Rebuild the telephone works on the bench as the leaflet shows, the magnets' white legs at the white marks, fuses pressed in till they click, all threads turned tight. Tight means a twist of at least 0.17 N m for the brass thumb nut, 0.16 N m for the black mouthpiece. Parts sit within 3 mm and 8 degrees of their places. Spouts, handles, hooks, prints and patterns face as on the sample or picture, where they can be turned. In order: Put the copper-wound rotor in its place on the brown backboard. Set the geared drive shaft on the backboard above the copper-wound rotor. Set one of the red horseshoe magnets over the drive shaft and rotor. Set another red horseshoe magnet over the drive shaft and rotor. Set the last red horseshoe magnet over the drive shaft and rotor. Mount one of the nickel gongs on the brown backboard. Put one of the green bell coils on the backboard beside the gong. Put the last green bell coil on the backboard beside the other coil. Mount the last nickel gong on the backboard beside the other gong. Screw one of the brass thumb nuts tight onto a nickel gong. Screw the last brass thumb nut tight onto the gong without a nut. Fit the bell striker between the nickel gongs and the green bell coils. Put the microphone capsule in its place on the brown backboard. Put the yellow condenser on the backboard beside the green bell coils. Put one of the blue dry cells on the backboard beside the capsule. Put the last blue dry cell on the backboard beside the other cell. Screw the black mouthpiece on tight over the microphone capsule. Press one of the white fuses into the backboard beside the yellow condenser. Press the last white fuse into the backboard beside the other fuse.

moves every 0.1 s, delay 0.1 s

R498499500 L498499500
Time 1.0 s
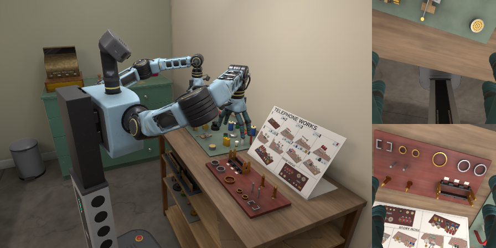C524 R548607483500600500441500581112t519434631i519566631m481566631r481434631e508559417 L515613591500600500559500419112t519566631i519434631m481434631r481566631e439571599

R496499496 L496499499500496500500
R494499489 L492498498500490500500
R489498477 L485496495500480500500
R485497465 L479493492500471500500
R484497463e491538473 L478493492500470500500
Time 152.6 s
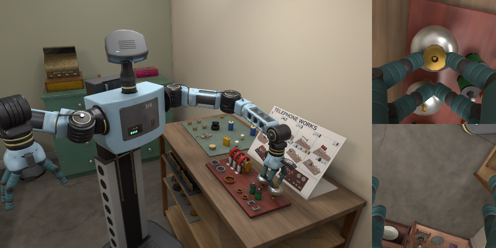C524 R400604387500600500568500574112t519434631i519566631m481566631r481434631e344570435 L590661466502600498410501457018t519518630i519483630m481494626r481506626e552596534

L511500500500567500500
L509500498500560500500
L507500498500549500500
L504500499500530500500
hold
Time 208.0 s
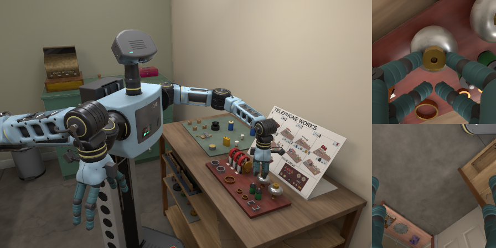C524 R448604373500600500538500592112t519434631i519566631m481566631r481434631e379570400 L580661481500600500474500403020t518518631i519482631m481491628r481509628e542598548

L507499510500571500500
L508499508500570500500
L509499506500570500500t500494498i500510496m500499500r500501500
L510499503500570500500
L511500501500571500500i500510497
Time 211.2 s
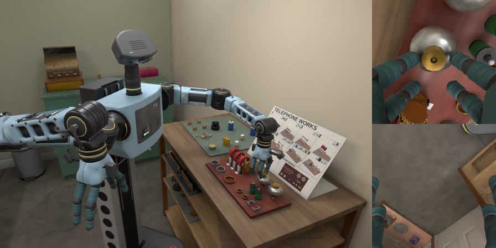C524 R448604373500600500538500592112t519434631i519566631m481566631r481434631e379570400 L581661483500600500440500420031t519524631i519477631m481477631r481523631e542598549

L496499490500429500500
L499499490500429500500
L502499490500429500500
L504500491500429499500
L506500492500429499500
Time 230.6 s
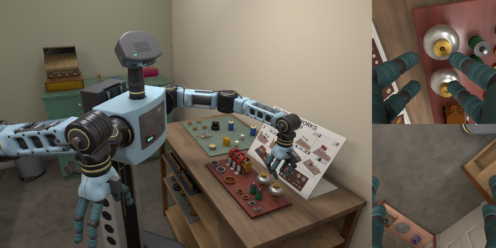C524 R453605363499600501539500592112t519434631i519566631m481566631r481434631e383570391 L594649466500600501403500475031t519523631i519476631m481476631r481523631e545593528

hold
hold
hold
hold
hold
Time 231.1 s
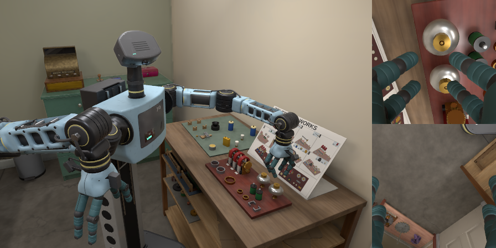C524 R453605364499600501539500592112t519434631i519566631m481566631r481434631e383570391 L593649467500600500403500475031t519523631i519476631m481476631r481523631e545593527

hold
hold
hold
L497506499500501500500
L495512498500502500500
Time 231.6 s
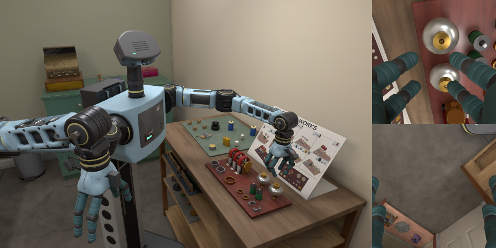C524 R452605365500600500539500592112t519434631i519566631m481566631r481434631e383570391 L593649468500600500403500475031t519523631i519476631m481476631r481523631e545593528

L494519497500503500500
L494522497500503500500
L496521498
L498517499
L499513501
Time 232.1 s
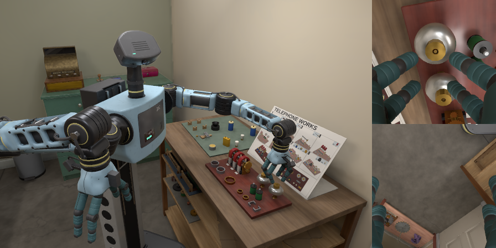C524 R452604365500600500539500592112t519434631i519566631m481566631r481434631e383570391 L591656466500600501402500478031t519523631i519476631m481476631r481523631e545596527

L499510501
L499507501
L499505501
hold
hold
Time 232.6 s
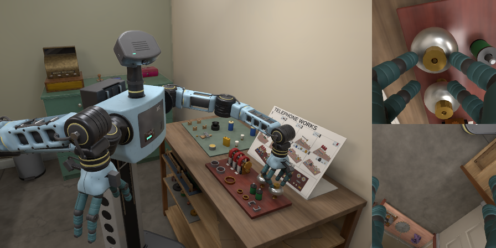C524 R452604365500600500539500592112t519434631i519566631m481566631r481434631e383570391 L591661466500600500402500478031t519523631i519476631m481476631r481523631e544598526

hold
Lt500495500i500504500m500505500r500495500
hold
Lt500495500
Lt500497500i500504500m500504500r500495500
Lt500500499i500504500m500504500r500495500
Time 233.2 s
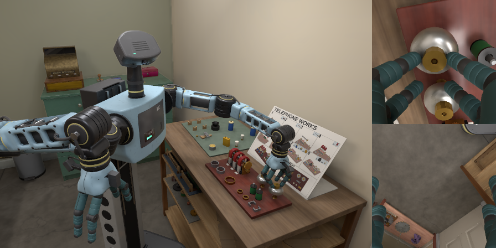C524 R452604365500600500539500592112t519434631i519566631m481566631r481434631e383570391 L591661466500600500402500478024t519519631i519479631m481480631r481519631e544598526

Lm500504500r500495500
Li500499500m500504500r500495500
Lm500504500r500495500
Lt500501500m500504500r500495500
Lm500504500r500495500
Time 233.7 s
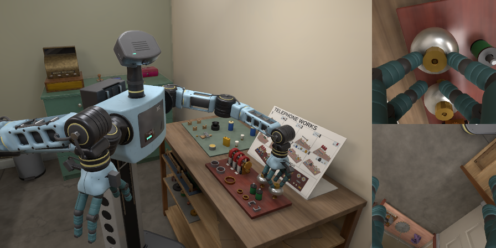C524 R452604365500600500539500592112t519434631i519566631m481566631r481434631e383570391 L591661466500600500402500478024t519520631i519480631m481486631r481513631e544598526

Lm500504500r500495500
Lm500504500r500495500
Lm500504500r500495500
Lt500494498i500509497m500508496r500492496
Lt500482493i500527488m500524486r500476485
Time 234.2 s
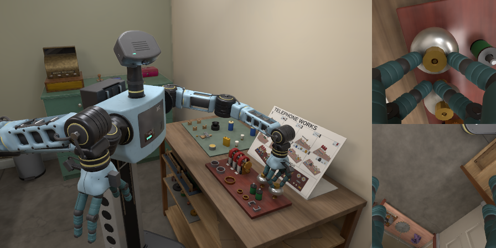C524 R452604365500600500539500592112t519434631i519566631m481566631r481434631e383570391 L591661466500600500402500478025t519521631i519480631m481491631r481506631e544598526

Lt500499500i500503500m500504500r500499500
Lt500492498i500513496m500514494r500486493
Lt500481492i500528486m500528482r500471481
Lt500472485i500540473m500539467r500460466
hold
Lt500473485i500540472r500461466
Lt500473486
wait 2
L501499502499511500500
